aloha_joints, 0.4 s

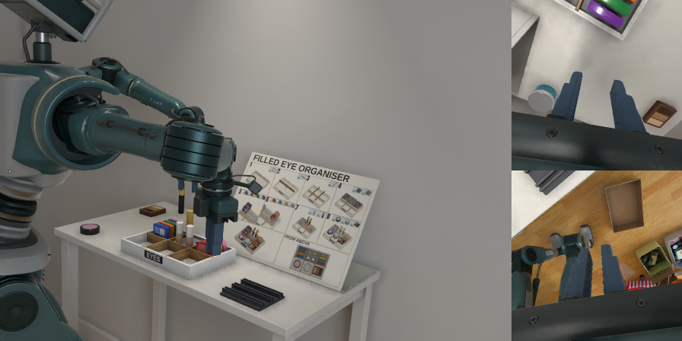R joints 106 81 -119 136 -98 79 58, 298 -302 160, 0 1 -100, -5 -100 -1, 13. L joints 101 36 -116 95 -82 70 -92, 485 175 153, 0 0 -100, -54 84 0, 35. Torso joints 404. Base. Camera -296 -1292 604, 56 80 -23, 83 -56 7
[1.768, 0.626, -2.027, 1.653, -1.430, 1.224, -1.602, 0.32, 1.850, 1.420, -2.078, 2.379, -1.707, 1.378, 1.011, 0.12, 0.404, 0.000, 0.000, 0.000]

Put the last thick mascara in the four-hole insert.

[1.720, 0.747, -2.040, 1.412, -1.399, 1.231, -1.957, 0.32, 1.847, 1.419, -2.080, 2.378, -1.710, 1.375, 1.011, 0.12, 0.405, 0.000, 0.000, 0.000]
